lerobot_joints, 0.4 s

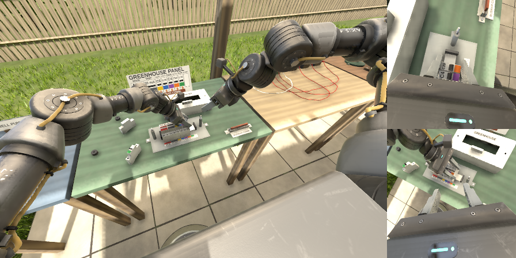R joints 120 55 -111 132 -53 -9 -50, 506 -233 1106, 49 37 -79, 61 -80 0, 56. L joints 90 -11 -121 52 -24 28 -96, 612 -175 929, 1 -63 -78, -100 0 -1, 44. Torso joints 760. Base. Head -20 49. Camera 122 -27 1453, 62 -23 -75, -35 -94 0
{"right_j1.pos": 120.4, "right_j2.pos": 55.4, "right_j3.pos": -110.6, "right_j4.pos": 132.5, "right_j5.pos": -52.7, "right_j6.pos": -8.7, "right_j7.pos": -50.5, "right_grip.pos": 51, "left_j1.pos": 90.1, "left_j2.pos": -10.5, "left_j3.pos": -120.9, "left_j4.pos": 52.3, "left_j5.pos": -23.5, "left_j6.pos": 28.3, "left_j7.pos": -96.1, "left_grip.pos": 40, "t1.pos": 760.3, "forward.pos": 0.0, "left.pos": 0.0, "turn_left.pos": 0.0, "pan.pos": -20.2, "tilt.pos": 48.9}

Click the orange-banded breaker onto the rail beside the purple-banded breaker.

{"right_j1.pos": 120.0, "right_j2.pos": 55.3, "right_j3.pos": -110.7, "right_j4.pos": 131.5, "right_j5.pos": -52.5, "right_j6.pos": -8.3, "right_j7.pos": -51.2, "right_grip.pos": 51, "left_j1.pos": 87.9, "left_j2.pos": -11.7, "left_j3.pos": -122.1, "left_j4.pos": 48.9, "left_j5.pos": -23.0, "left_j6.pos": 29.7, "left_j7.pos": -97.1, "left_grip.pos": 31, "t1.pos": 759.2, "forward.pos": 0.0, "left.pos": 0.0, "turn_left.pos": 0.0, "pan.pos": -20.2, "tilt.pos": 48.9}
